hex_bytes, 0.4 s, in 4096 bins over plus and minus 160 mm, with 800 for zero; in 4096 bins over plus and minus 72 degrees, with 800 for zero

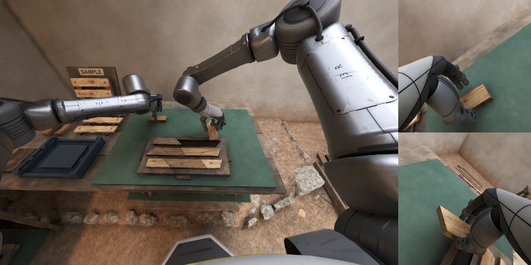R 60 435 457, 0 100 0, 99 0 16, 34, tips 14 24 134, 25 74 135, 7 75 135, -11 46 60. L -226 451 590, 0 100 -1, -2 -1 -100, 51, tips 13 -17 134, 25 -84 135, 7 -84 136, -11 -43 71. Base. Head -9 45. Camera 523, 0 71 70, 100 0 0

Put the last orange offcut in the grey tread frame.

7725D37F97FB7FE451D168008008008008008008008008008008008007A87B3852800800800815800800800800800800800800800800800800800800800800800
